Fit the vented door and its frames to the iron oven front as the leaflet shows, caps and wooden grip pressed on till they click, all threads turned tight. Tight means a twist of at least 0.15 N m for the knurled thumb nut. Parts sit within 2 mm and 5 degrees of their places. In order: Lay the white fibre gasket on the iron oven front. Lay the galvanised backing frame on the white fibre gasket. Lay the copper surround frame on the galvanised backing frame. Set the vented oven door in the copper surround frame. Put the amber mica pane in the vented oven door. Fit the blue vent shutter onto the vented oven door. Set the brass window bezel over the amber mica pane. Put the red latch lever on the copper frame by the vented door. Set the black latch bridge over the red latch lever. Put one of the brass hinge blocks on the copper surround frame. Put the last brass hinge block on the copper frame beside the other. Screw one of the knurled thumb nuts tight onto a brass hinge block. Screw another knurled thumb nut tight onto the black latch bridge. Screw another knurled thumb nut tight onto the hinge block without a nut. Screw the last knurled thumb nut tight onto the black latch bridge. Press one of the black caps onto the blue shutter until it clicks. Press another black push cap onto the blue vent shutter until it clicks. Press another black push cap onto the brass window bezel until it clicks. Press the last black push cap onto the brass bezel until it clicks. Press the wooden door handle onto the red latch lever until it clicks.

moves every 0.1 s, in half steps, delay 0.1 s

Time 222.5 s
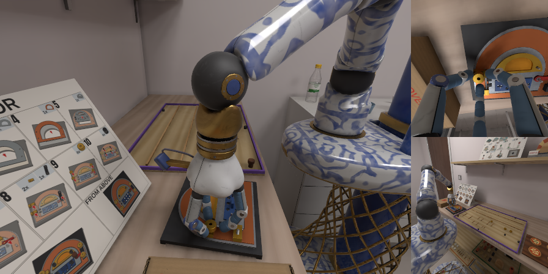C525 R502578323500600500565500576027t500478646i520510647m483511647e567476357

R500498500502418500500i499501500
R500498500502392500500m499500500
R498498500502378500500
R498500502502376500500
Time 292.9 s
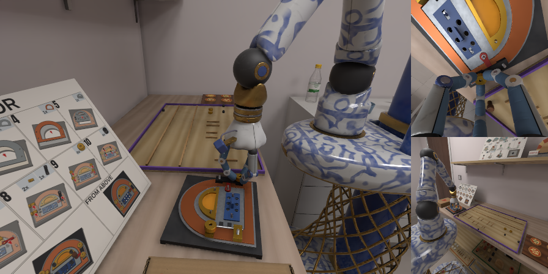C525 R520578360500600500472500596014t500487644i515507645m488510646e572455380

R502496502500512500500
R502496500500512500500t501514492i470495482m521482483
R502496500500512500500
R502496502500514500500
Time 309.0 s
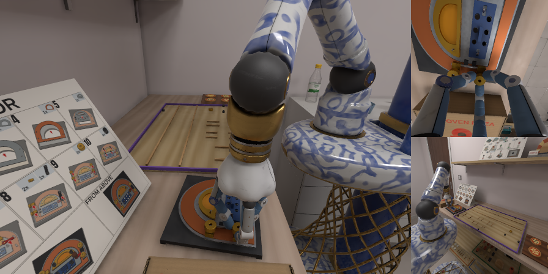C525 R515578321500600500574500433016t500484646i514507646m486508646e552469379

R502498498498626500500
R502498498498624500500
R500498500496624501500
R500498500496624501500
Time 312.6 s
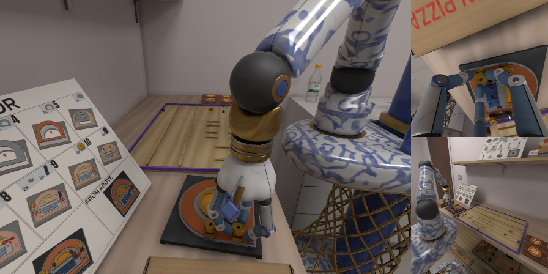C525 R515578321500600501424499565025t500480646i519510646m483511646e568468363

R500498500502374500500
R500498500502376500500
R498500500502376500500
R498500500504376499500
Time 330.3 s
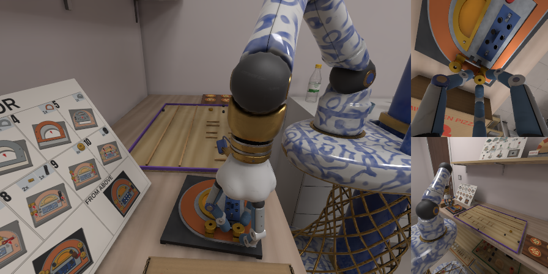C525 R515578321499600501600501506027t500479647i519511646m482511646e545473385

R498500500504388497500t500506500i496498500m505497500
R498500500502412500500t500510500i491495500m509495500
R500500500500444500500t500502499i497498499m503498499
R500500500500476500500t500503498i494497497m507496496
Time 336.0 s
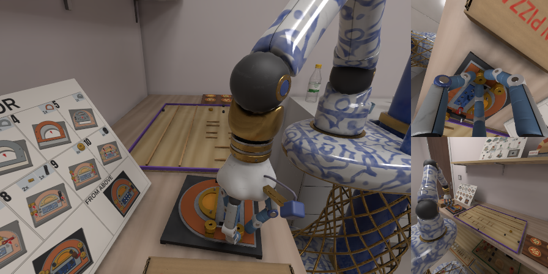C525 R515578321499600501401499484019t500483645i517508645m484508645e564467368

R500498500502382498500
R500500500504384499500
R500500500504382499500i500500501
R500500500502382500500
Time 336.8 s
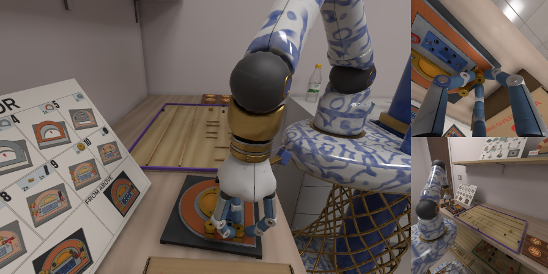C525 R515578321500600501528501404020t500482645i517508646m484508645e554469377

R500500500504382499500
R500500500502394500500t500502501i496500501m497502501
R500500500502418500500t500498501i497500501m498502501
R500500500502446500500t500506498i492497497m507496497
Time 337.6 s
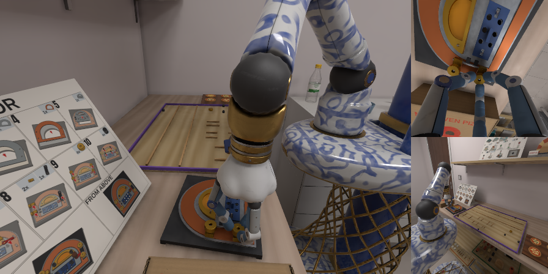C525 R515578321500600501595501468015t500484645i513508645m487508644e549471382

hold
hold
R500496500
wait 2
R500498500498524500500
R500498500498550500500
R500496500498580500500
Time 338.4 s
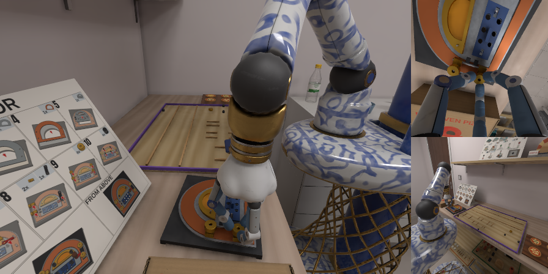C525 R515578321500600500590501457015t500484645i513508645m487509644e550470381

R502496500498602500500
R502496500496614501500t500513494i485489490m515490491
R502496502496616501500t500515492i483488488m518489489
R502496502496618501500t500517491i480487486m520487487
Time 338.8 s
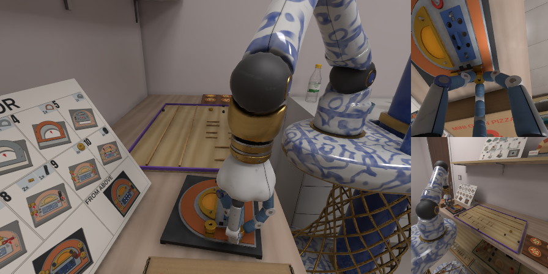C525 R515578321499600500539500408015t500484645i513507645m487508644e554468377

R502498502498616498500m519487487
R502500502498616498500i482488487m516488489
R503504504498618498500t500511494i484492489
R503504504498618500500i484491488m517488487e528500472
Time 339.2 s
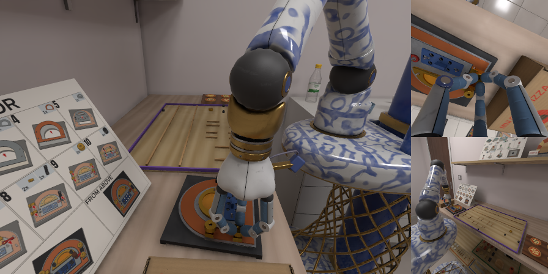C525 R514577320500600500458500409008t500488643i510505643m489508644e559467372

R503504504498614500500t500512493i483490487m518487486
R505504503498600500500
R505504503498586498500
R505504503500566498500
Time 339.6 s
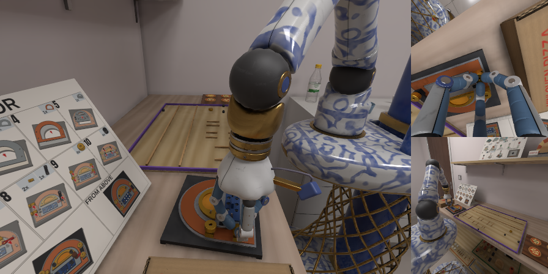C525 R514577320499600500407499464008t500489643i510506643m489509644e564467368

R505504503500550498500
R506504501500544500500
R506504501500544500500
R506504501500544498500
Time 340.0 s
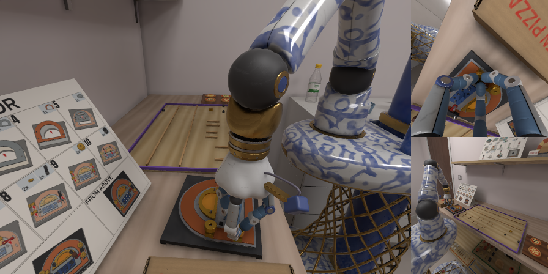C525 R514577321499600500400499501008t500489643i511506643m490509644e566468366

R506504501500542498500
R506504501500542500500
R506504501500542500500
R506504501500542498500
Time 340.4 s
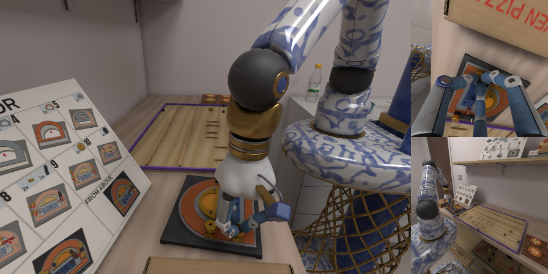C525 R514577321499600500405499532009t500489643i511506643m490509644e567468364

R506504501500542498500
R506504501500544498500
R506504501500544500500
R506504501500544500500
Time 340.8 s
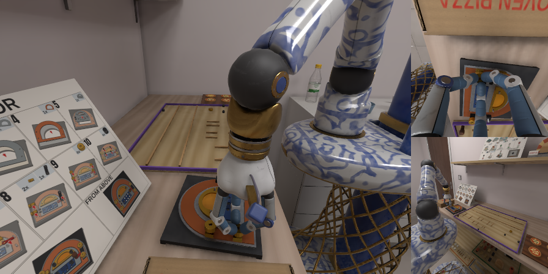C525 R514577321500600500420500560009t500489643i512505643m491510644e569468363

R506506499500542498500
R506506499500542498500
R506506499500544498500
R506506499500544500500
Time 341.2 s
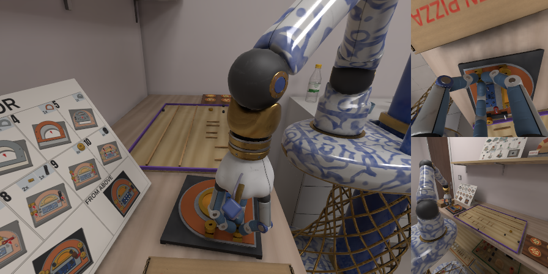C525 R514577321499600500442500582009t500489643i512505643m491510643e571469361

R506506499500542498500
R506506499500542498500
R506506499500542498500
R506506499500532500500
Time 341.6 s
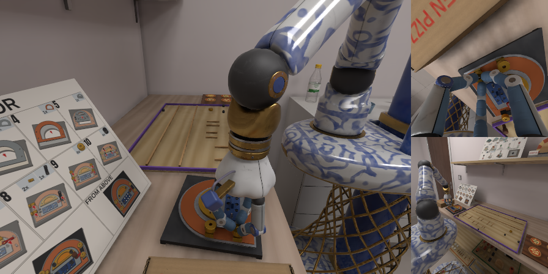C525 R514577321500600500470500595009t500489643i513505643m492510643e572469359

R506506499502522500500
R504506499502516498500
R504506499500514498500
R504506499500514498500
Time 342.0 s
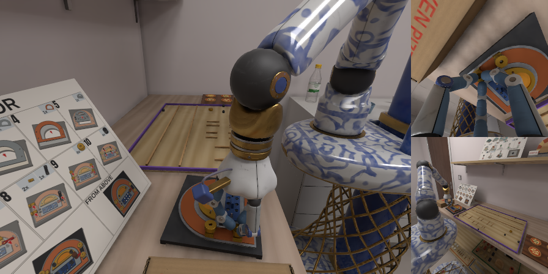C525 R514577321499600500485500599009t500489643i514504643m493510643e573470358

R500500500500498500500
hold
hold
hold
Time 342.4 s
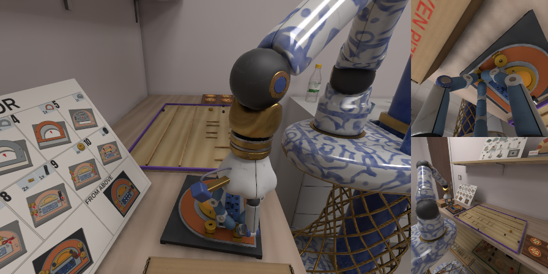C525 R514577321499600500486500599009t500489643i514504643m493510643e573470359

hold
Rt500511493i479492487m515488488
Rt500507496i485495492m509491493
Rt500497501i496501499m498497500
Rt500490504i504506503m490502504
Rt500489504i506507503m488503504
Rt500488504i507508503m487503504
Rt500495501i503504501m494501501
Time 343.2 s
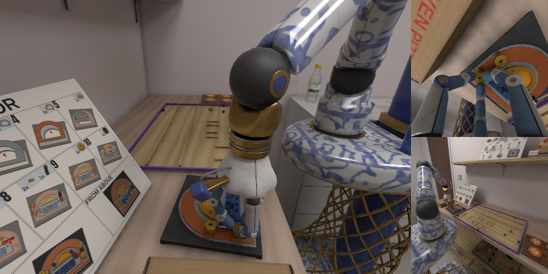C525 R514577321499600500486500599023t500480646i517509646m484511646e573470359

Rt500499500m498499500
Rm501499500
Rt500501500
Rt500501500i500499500
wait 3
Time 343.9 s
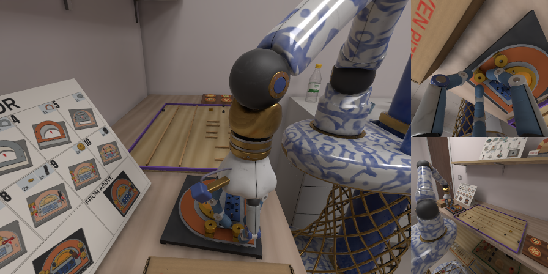C525 R514577321499600500486500599028t500478647i519511646m481511647e573470359

R500502500500478500500
R502504500502452500500
R502504500502424498500
R502504498502402498500
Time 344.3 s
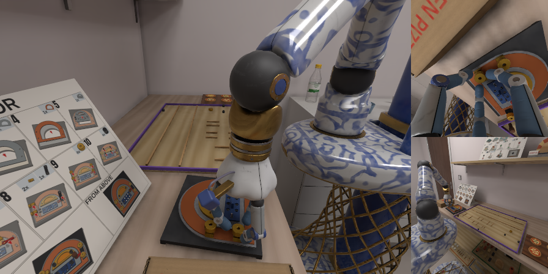C525 R515578321500600501456499590028t500478647i519511646m481511647e571469360

R500502500500392500500
R500500500500394500500t500503500i498499500m503499500
R500498500502412500500t500509500i493496500m508496500
R498498500502436500500t500505500i496498500m503498500
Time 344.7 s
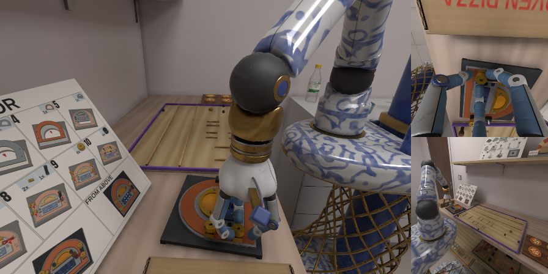C525 R515578321500600500408500539023t500481647i518510647m483510647e567468364

R498500500500464500500t500506497i492496496m508495496
R500500500t500510493i484491490m516491489
Rt500518489i476486483m525487483
Rm525488483
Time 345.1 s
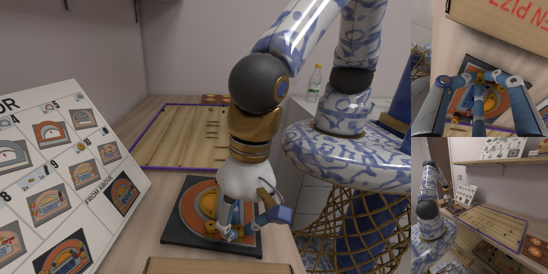C525 R515579321500600500403500523015t500486644i514509645m486506645e566468365

Ri477485484m524490484
R500496500500506500500
R500496502500510500500m524491485
R500496502500512500500
R500496500500512500500
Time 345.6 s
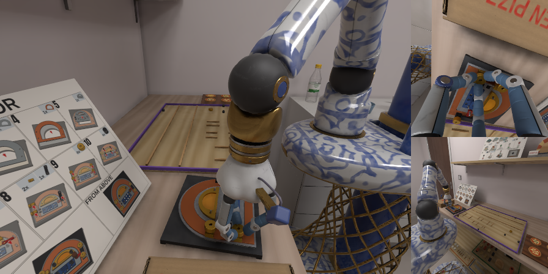C525 R515579321500600500404500528014t500486644i515509645m486506645e566468365

R500496500500512500500
R502496500500512500500
R502498500500512500500
R500498500500512500500
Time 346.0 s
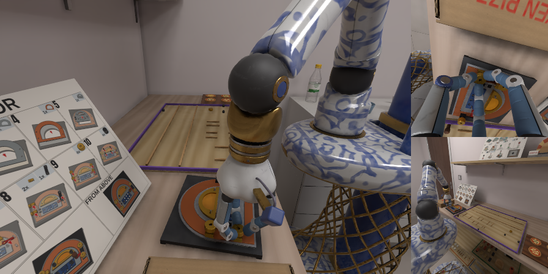C525 R515579321500600501407500536014t500486644i515508645m487506645e567468364

R500496500500512500500
R500496500500512500500
R500498500500512500500
R500498500500512500500i474488484
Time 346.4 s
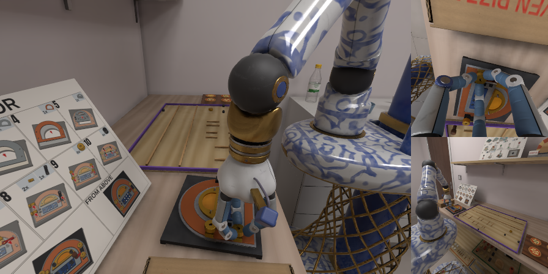C525 R515579321500600501410500544014t500486644i516507645m488507645e567469364

R500496500498512500500
R500496500498512500500i473489483m521488486
R500498500500512500500
R500498500500512500500
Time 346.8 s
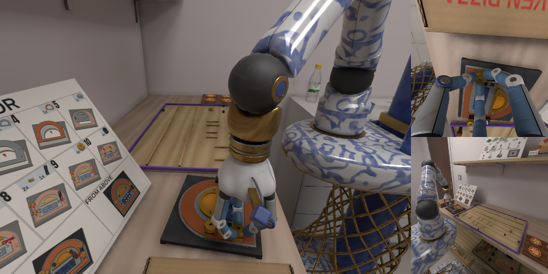C525 R515579321500600500414500551014t500486644i517506646m488508645e567468364

R500496500500514500500i472490483m520487486
R500496500500512500500
R500498500500510500500i472492483m519486486
hold
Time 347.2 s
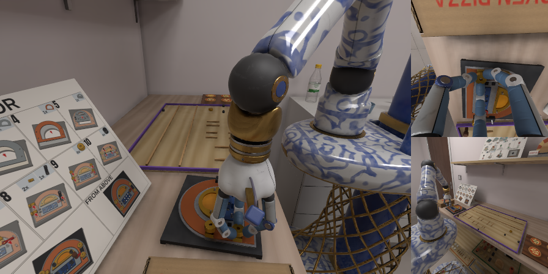C525 R515579321500600500419500558014t500486644i517506646m489508645e568468363

R500498500500504500500t501515492i471492483m518485487
R500500500500500500500
hold
Rt501515492i471493483m518484487
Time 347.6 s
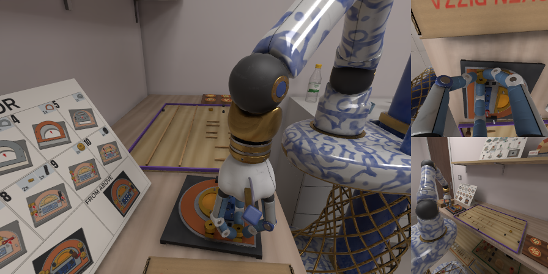C525 R515579321500600500419500559014t500486644i517506646m489508645e568468363

hold
Rt501515491i470494482
Rt501512493i476492486m515488489
Rt500505498i490498496m506495497
Rt500499500i501500500m500501500
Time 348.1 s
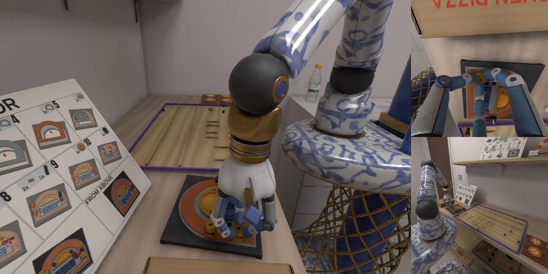C525 R515579321500600500419500559015t500486645i517506646m488507645e568468363

Rt500499500m499501500
Rt500498500i501501500m498501500
Rt500498500i501502500
Rt500498500m498501500
hold
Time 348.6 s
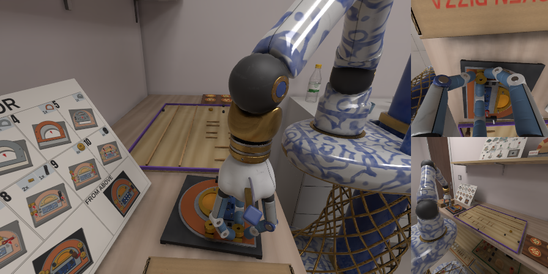C525 R515579321500600500420500560021t500482645i520508646m486509645e568469363

Rt500499500m498501500
Rt500497500i500502500m497501500
R500498500t500497501m496501501
R500492500t500497501i500502500
R500484502t500498501
R500482502i500501501
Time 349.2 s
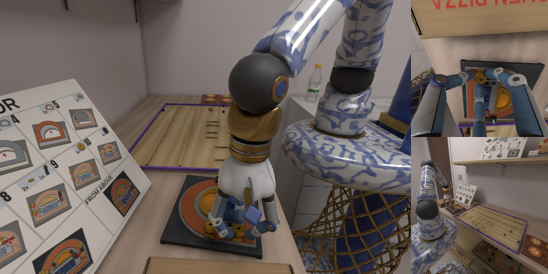C525 R515578321500600500420500560027t500479646i520510646m482511646e568468364

R500484500
R500490500
hold
hold
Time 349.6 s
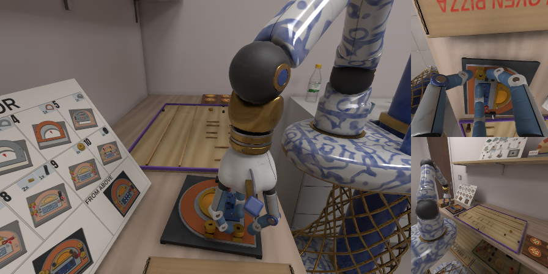C525 R515575321500600500420500560028t500478646i520511647m481511646e569467364

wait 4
R500500500
hold
hold
R501494518500494500500t500499500i500501499m499501500
R500488540500486500500
R498490571500478500500
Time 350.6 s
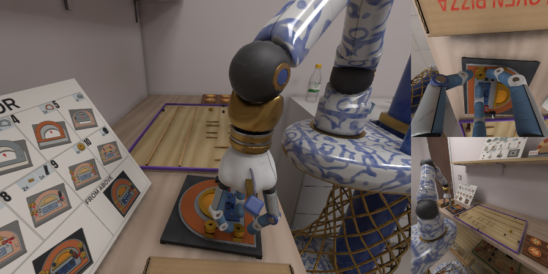C525 R515575322500600500419500558028t500478646i520511647m481511646e569466365

R495496596500470500500
R494500616500464500500
R494500628502458500500
R493500634502458500500
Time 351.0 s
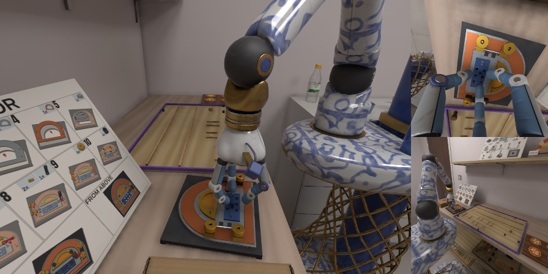C525 R514574344500600499407500538029t500477646i520512646m480512646e568457380

R493500634502456500500
R493500636502456500500
R495500634502456500500
R495500634502458500500
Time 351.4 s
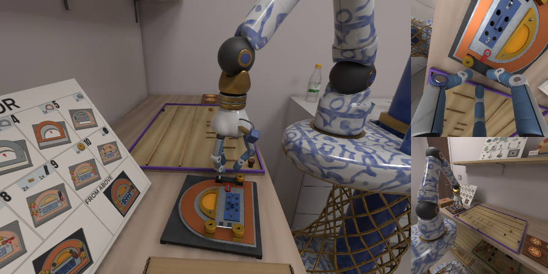C525 R512574372500600499400500507029t500477646i520512646m480512646e567452395

R495500636502456498500
R493500634502456500500
R492500632502458500500
R494498632504458499500
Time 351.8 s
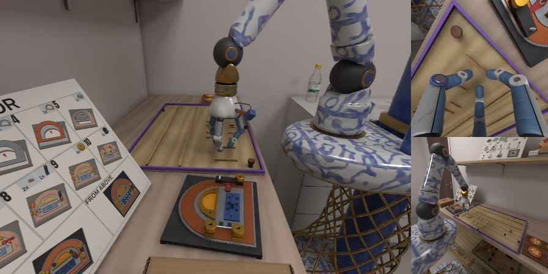C525 R510574400500600498403499476029t500477646i520512646m480512646e566450408

R495500636504456499500
R493500634502456500500
R493500634502456500500
R493498634502456500500
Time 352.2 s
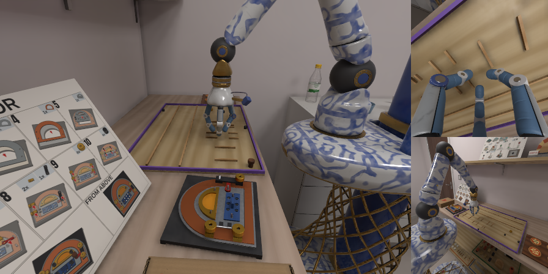C525 R509573427500600498415499448029t500477646i520512646m480512646e565451420

R493498636502456500500
R493498634502456500500
R495500636502456500500
R494500632502458500500
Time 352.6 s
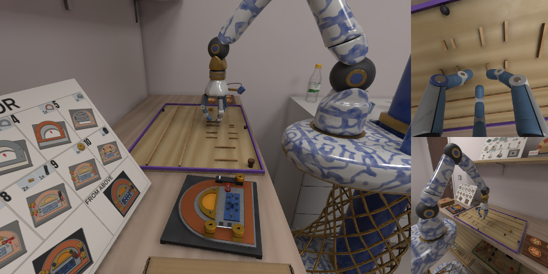C525 R507573456500600498435498424029t500477646i520512646m480512646e562455434

R495498634502458500500
R493498634502456500500
R493498634502456500500
R493498634502458502500
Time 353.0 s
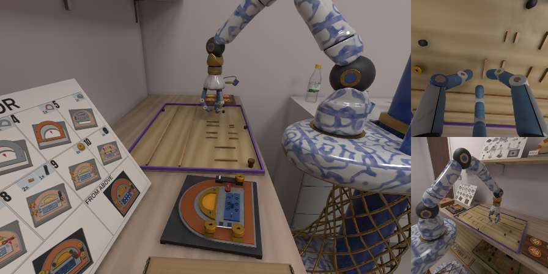C525 R506573483501600497462498408029t500477646i520512646m480512646e560462450

R494500628502460502500
R494506614502462500500
R495516592500470500500
R496526557500482502500
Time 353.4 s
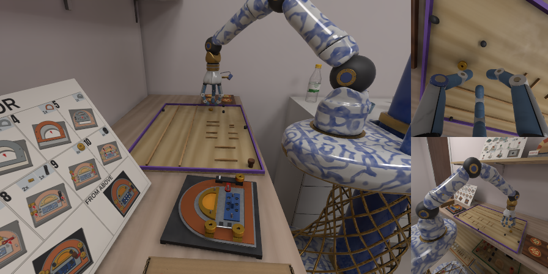C525 R505574509501600497489497401029t500477646i520512646m480512646e559474464

R498530527502492502500
R499520506
hold
hold
